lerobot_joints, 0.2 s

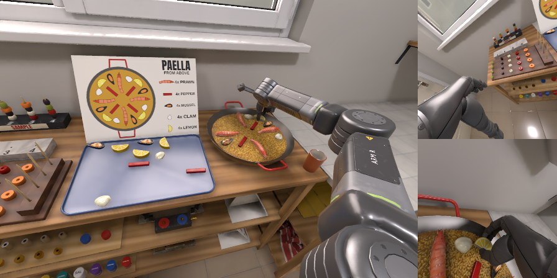R joints 100 75 -99 68 49 -65 74, 514 -715 46, 5 -14 -99, 35 -93 15, 22, tips 14 28 124, 23 65 125, 6 65 126, -11 43 56, -22 42 51. L joints 76 76 -27 112 80 -98 28, 443 399 241, 0 0 -100, -100 0 0, 96, tips 15 12 123, 21 -106 124, 4 -106 125, -13 -107 122, -28 -104 102. Torso joints 189. Base. Head -39 34. Camera 139 -57 480, 56 -52 -65, -62 -78 10
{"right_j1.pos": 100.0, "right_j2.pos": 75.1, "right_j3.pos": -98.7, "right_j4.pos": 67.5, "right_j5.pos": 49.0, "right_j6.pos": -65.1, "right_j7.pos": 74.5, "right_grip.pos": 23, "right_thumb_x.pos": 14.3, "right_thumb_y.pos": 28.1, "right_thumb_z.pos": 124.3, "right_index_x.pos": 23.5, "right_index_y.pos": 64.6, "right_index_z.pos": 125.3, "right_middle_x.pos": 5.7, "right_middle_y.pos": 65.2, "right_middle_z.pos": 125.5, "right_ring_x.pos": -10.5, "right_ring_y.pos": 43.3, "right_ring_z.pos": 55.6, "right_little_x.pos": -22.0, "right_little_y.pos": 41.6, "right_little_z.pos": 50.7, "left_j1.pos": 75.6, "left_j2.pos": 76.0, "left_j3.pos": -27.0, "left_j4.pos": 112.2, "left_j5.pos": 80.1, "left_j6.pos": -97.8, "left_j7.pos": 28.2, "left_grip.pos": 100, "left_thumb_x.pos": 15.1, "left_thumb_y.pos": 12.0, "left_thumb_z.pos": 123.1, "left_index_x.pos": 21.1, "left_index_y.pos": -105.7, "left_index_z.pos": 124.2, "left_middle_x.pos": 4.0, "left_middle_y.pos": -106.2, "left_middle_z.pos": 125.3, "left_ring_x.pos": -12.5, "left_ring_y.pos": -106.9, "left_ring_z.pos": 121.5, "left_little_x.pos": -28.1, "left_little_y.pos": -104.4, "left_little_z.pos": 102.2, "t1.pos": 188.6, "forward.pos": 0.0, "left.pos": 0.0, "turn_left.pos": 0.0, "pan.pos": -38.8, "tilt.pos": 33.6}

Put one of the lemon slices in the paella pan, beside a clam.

{"right_j1.pos": 99.6, "right_j2.pos": 75.1, "right_j3.pos": -98.7, "right_j4.pos": 67.4, "right_j5.pos": 49.1, "right_j6.pos": -64.7, "right_j7.pos": 74.7, "right_grip.pos": 9, "right_thumb_x.pos": 14.3, "right_thumb_y.pos": 29.0, "right_thumb_z.pos": 123.9, "right_index_x.pos": 23.5, "right_index_y.pos": 64.6, "right_index_z.pos": 124.8, "right_middle_x.pos": 5.7, "right_middle_y.pos": 64.7, "right_middle_z.pos": 125.1, "right_ring_x.pos": -10.3, "right_ring_y.pos": 42.8, "right_ring_z.pos": 55.6, "right_little_x.pos": -21.4, "right_little_y.pos": 41.1, "right_little_z.pos": 51.1, "left_j1.pos": 75.6, "left_j2.pos": 76.0, "left_j3.pos": -27.0, "left_j4.pos": 112.2, "left_j5.pos": 80.1, "left_j6.pos": -97.8, "left_j7.pos": 28.2, "left_grip.pos": 100, "left_thumb_x.pos": 15.1, "left_thumb_y.pos": 12.0, "left_thumb_z.pos": 123.1, "left_index_x.pos": 21.1, "left_index_y.pos": -105.7, "left_index_z.pos": 124.2, "left_middle_x.pos": 4.0, "left_middle_y.pos": -106.2, "left_middle_z.pos": 125.3, "left_ring_x.pos": -12.5, "left_ring_y.pos": -106.9, "left_ring_z.pos": 121.5, "left_little_x.pos": -28.1, "left_little_y.pos": -104.4, "left_little_z.pos": 102.2, "t1.pos": 188.6, "forward.pos": -0.2, "left.pos": -0.1, "turn_left.pos": 0.0, "pan.pos": -38.7, "tilt.pos": 33.6}
